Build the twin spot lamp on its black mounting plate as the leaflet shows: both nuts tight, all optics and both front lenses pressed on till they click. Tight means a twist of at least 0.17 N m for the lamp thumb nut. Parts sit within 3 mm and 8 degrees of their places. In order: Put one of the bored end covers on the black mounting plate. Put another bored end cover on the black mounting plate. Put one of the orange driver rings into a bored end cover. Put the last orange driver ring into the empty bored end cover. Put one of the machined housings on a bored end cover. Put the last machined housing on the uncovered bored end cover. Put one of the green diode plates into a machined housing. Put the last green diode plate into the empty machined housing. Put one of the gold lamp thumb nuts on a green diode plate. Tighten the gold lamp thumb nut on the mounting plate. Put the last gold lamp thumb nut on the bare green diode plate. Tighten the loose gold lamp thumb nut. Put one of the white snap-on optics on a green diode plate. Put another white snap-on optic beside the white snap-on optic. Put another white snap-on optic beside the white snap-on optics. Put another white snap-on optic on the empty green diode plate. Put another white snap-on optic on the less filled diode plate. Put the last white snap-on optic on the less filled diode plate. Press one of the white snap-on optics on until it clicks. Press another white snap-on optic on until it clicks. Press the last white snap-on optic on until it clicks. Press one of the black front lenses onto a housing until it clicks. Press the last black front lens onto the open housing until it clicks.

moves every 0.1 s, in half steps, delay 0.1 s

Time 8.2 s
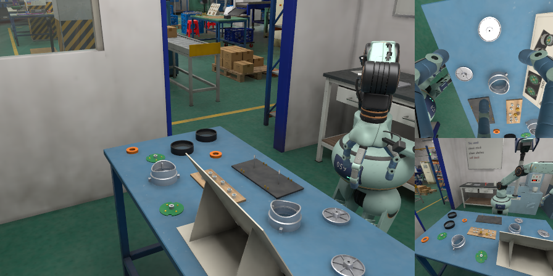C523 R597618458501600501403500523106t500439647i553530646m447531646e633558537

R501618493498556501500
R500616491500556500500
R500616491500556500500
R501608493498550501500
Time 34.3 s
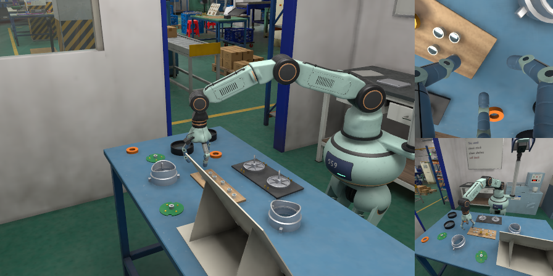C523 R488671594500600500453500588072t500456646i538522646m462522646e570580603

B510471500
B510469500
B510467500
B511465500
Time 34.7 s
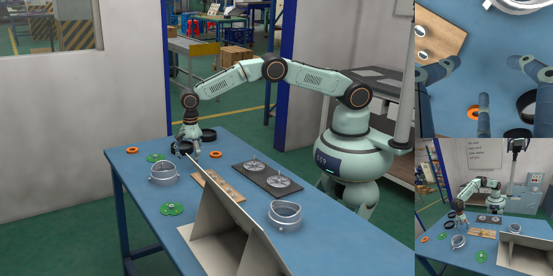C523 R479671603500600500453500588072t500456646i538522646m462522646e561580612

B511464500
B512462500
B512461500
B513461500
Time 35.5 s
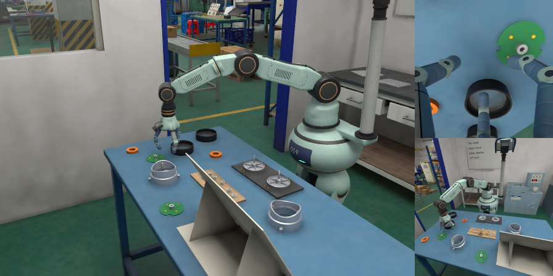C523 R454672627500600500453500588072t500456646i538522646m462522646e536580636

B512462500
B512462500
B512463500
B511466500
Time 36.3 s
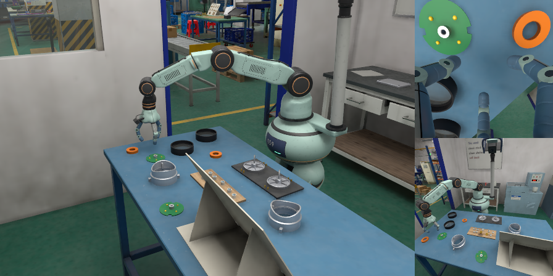C523 R430671650500600500453500588072t500456646i538522646m462522646e512580659

B508475500
B507478500
B506480500
B505483500
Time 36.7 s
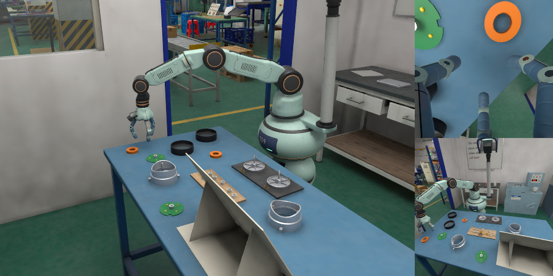C523 R422671658500600500453500588072t500456646i538522646m462522646e504580667

B505486500
B504490500
B502493500
B501496500
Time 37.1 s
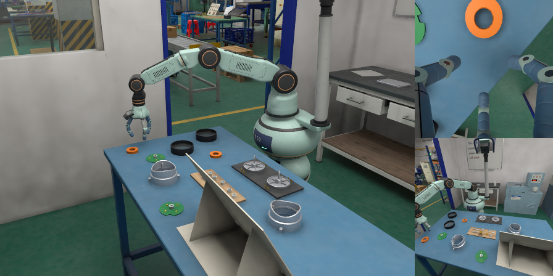C523 R417671663500600500453500588072t500456646i538522646m462522646e499580672

hold
hold
R487500477
R476500452
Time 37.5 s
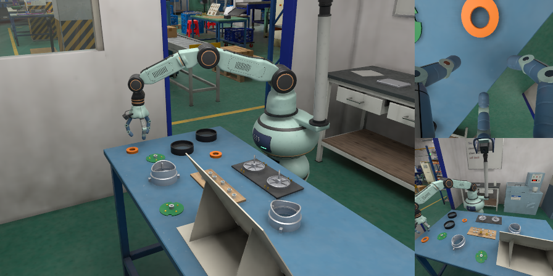C523 R417671664500600500453500588072t500456646i538522646m462522646e499580673

R466502439
R465502437499500503500
R473502447498500505500
R480502456499498510500
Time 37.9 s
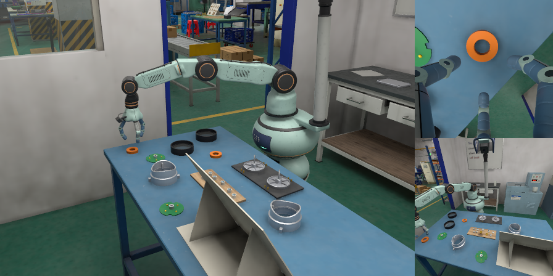C523 R410671652499600500453500588072t500456646i538522646m462522646e496596667

R488502475498500508500
R495498491
hold
hold
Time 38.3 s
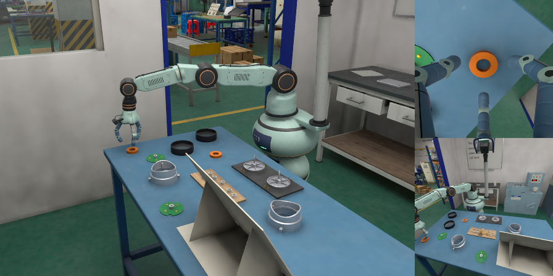C523 R408671646495600499453498588072t500456646i538522646m462522646e496600665

R502520504
R504540507501500497500
R504546507
R503542505
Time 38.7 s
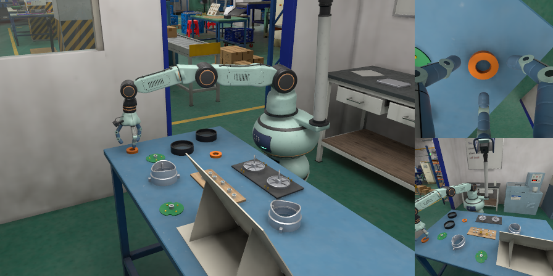C523 R408675647496600499453499588072t500456646i538522646m462522646e495602665

R501532502
R500524500
R500514500
hold
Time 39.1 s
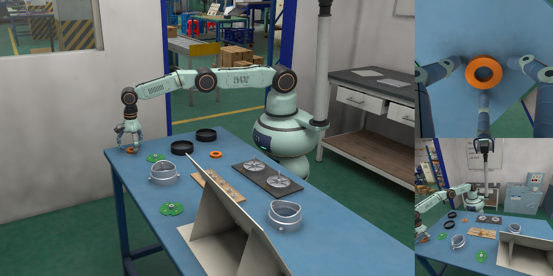C523 R408683648496600499453499588072t500456646i538522646m462522646e495606665

hold
hold
Rt500505500i496498500m504498500
hold
Rt500505500i496498500m504498500
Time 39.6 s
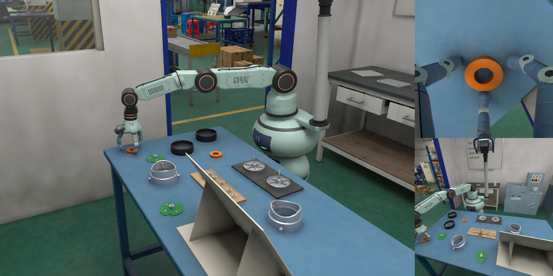C523 R408684648496600499453499588071t500456646i538522646m463521646e495606665

Rt500505500i496498500m504498500
Rt500505500i496498500m504498500
Rt500505500i496497500m504498500
Rt500505500i496497500m504498500
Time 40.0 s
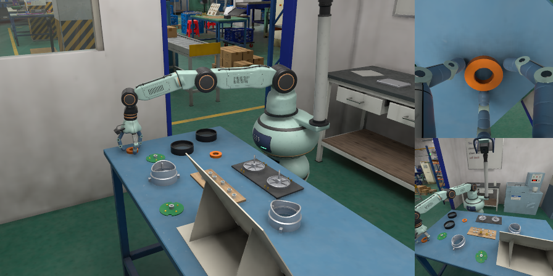C523 R408684648496600499453499588059t500463646i533519646m467519646e495606665

Rt500505500i496497500m504498500
Rt500505500i496498500m504497500
Rt500501500i499500500m501499500
Rt500504498i494497498m506496498
Rt500509497i489493496m511493496
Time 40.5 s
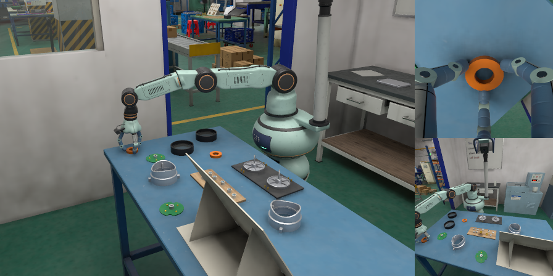C523 R408683648496600499453499588052t500467647i530517647m470518647e495606665

Rt500512496i486491495m515491495
R504500500501500497500
R510498501502500495500i487492496m514492495
R514498504502500495500i487493496
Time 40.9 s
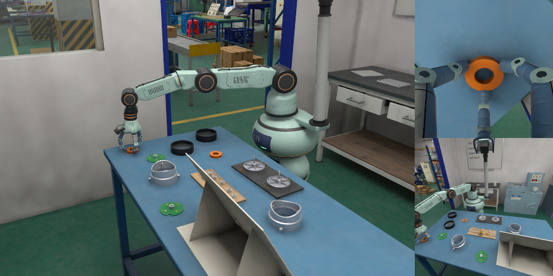C523 R409684648497600499453499588049t500468646i529516646m472517646e495606665

R514500504500500496500
R508500502
hold
hold
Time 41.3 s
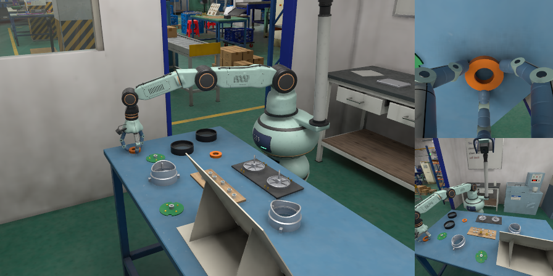C523 R411683648500600500453500588049t500468646i529516646m472517646e495604665

Rt500508498i490494497m510494497
Rt500503499i497498499m503498499
Rt500499500i501501500m499501500
Rt500497500i503502500m497502500
Rt500495500i504502500m496502500
Rt500492500i506504500m494503500
Rt500494500i504503500
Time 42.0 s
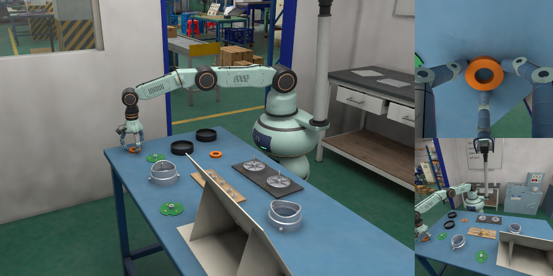C523 R411683648500600500453500588055t500465646i531518646m469518646e495604665

Rm497501500
hold
hold
Rt500505500i496498500m504498500
hold
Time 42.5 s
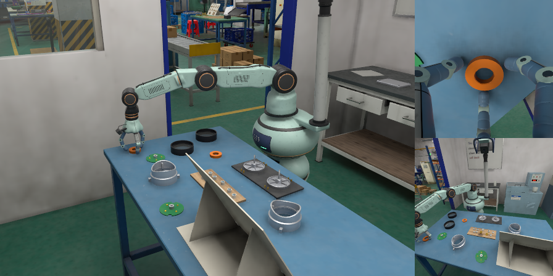C523 R411683648500600500453500588065t500459646i535521646m465520646e495604665

Rm504498500
Rt500505500i496497500m504498500
Rt500505500m504498500
Ri496498500m504498500
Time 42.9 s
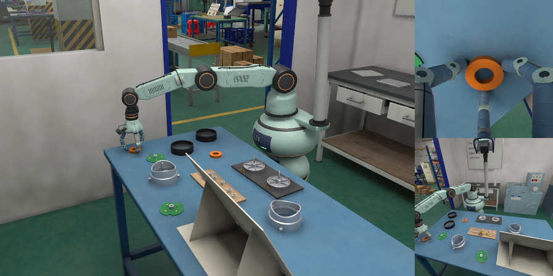C523 R411683648500600500453500588054t500466646i531518646m469518646e495604665

Rt500499500i496498500m501499500
Rt500504499i495497499m506497499
Rt500510497i489493496m512493496
Rt500515495i484491494m518490493
R500498500i484491494
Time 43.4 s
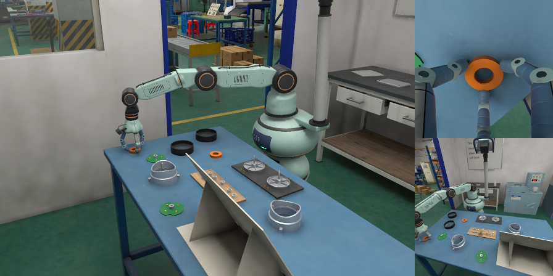C523 R411683648500600500453500588050t500468646i529517646m471517647e495604665

R500488500m516491494
R504474498t500512496
R516454491
R533436486
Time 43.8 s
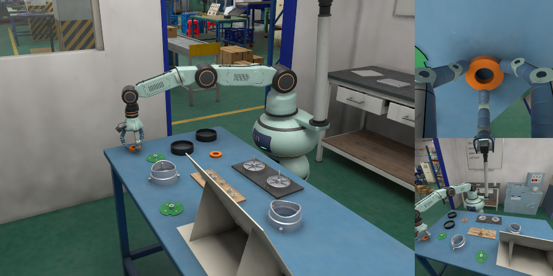C523 R412680648500600500453500588049t500468646i528517646m472517646e495601665

R555422476
R576422467
R594442459
R606468453
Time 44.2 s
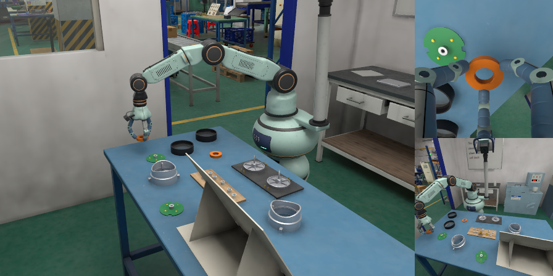C523 R425664642499600499453500588049t500468646i528517646m472517646e503574663

R612488450501500497500
R613496449
R613500449
R613500449
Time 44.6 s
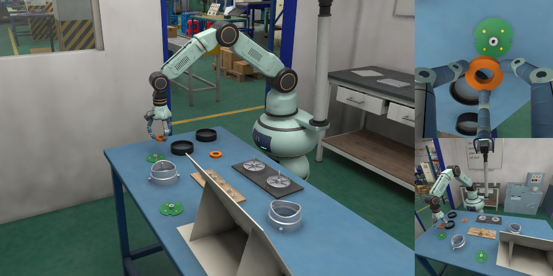C523 R449662631499600500453500588049t500468646i528517646m472517646e517554658

R613500451
R613498451
R613498449
R613500449
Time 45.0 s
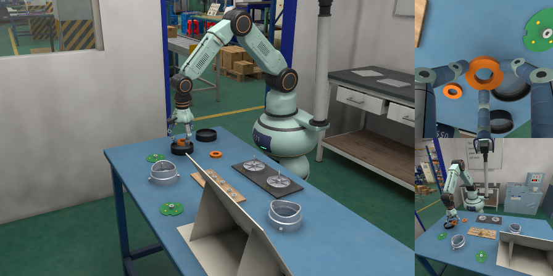C523 R477661618499600500453500588049t500468646i528517646m472517646e533541652

R613500449
R612500450502500499500
R612500450
R612500450
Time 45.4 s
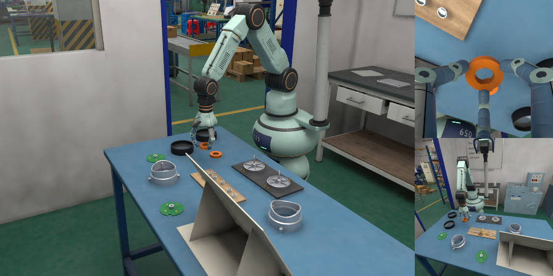C523 R498662608499600501453499588049t500468646i528517646m472517646e542536649

R611498448
R611500448
R612500450
R612500450
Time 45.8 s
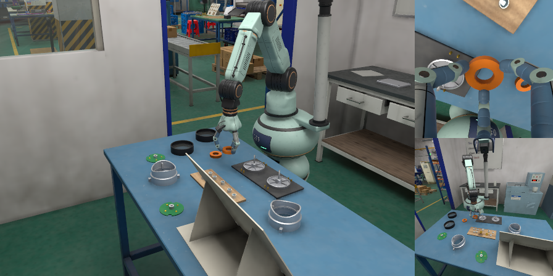C523 R523662597499600501453499588049t500468646i528517646m472517646e553532645

R611500448
R611500448
R611500448
R609500449
